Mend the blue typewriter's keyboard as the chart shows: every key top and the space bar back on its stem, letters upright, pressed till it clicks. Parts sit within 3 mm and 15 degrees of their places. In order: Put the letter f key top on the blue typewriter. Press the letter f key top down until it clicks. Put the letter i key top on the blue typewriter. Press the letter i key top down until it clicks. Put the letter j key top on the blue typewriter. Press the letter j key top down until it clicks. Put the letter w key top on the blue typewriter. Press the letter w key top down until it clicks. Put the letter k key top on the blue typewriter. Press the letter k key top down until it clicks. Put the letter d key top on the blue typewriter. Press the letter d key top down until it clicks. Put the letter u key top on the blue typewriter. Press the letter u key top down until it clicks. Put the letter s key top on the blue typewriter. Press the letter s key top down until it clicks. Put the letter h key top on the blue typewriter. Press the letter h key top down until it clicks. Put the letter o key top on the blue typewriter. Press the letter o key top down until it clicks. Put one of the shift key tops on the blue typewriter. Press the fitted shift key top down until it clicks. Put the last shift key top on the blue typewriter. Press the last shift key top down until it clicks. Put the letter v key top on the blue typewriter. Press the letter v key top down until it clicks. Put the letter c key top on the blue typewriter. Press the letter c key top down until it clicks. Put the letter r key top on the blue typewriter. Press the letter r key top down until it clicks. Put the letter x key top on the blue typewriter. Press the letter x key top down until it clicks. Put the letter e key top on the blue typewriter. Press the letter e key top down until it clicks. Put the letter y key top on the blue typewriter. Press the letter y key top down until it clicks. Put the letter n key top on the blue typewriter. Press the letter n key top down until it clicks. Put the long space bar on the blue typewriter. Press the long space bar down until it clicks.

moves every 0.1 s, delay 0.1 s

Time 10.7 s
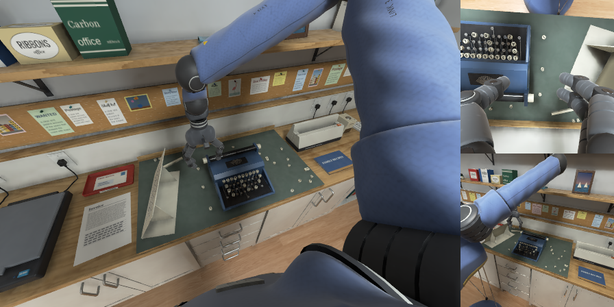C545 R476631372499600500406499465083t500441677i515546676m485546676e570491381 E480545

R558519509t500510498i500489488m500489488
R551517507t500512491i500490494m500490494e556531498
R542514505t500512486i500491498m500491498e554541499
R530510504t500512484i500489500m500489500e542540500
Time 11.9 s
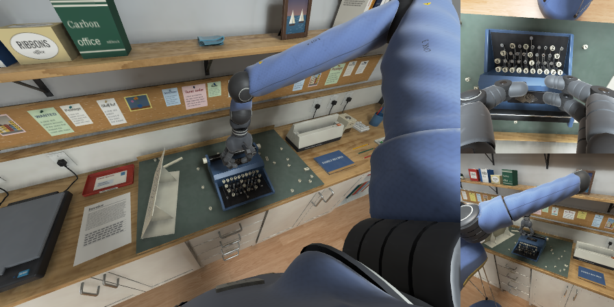C545 R509644378500600500406500465022t500476659i515520660m485520660e606511379 E480545

Rt500504497i500495498m500495498
Rt500501500i500499500m500499500
R499498498t500505498i500497499m500497499
Rt500500501i500503501m500503501
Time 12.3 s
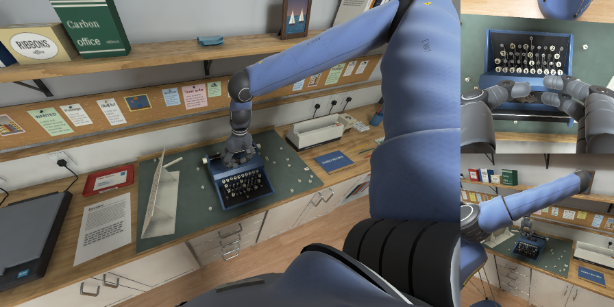C545 R509644378500600500406500465016t500479657i515518659m485518659e606511379 E480545

Rt500499501
R503498501
R509496506i500501501m500501501
R519499513
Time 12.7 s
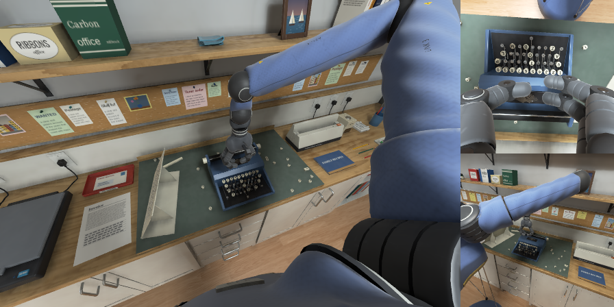C545 R510643379500600500406500465019t500479658i515520659m485520659e608511378 E480545

R531507521e533512488
R540514527e537517486
R544518530e544532485
R546519531500504500500e543537484
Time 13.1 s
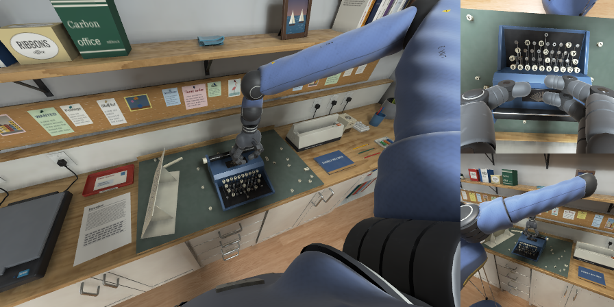C545 R523647389500600500406500465019t500478658i515520660m485520660e623519373 E480545

R547520531500510500500e538531483
R546519532501516499500e531522484
R546521531501519499500e528520484
R545520530501519499500e525519485
